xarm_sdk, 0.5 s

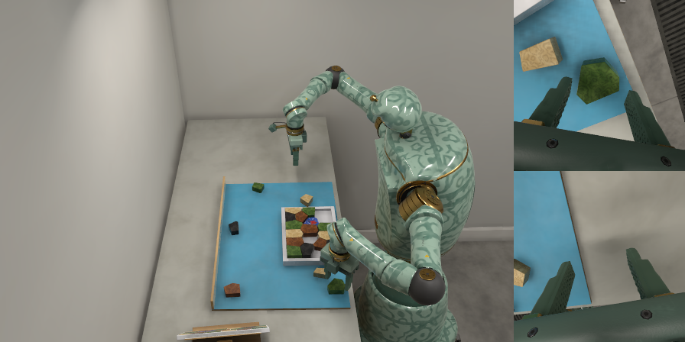R 446 -251 105, 0 0 -100, 8 -100 0, 61. L 334 329 56, 0 -1 -100, -77 64 0, 62. Base. Camera 518 1443 1379, 4 -78 -62, -100 -2 -4
right.set_servo_cartesian([446.5, -251.5, 105.5, -180.0, -0.1, 4.6])
right.set_gripper_position(474)
left.set_servo_cartesian([333.8, 329.2, 56.1, -179.9, -0.5, -129.5])
left.set_gripper_position(482)
base.move(0.0, 0.0, 0.0)

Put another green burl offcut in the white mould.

right.set_servo_cartesian([446.7, -251.7, 105.2, -180.0, -0.1, 4.6])
left.set_servo_cartesian([334.3, 330.9, 47.0, -179.9, -0.3, -129.2])
base.move(0.1, 0.0, 0.0)
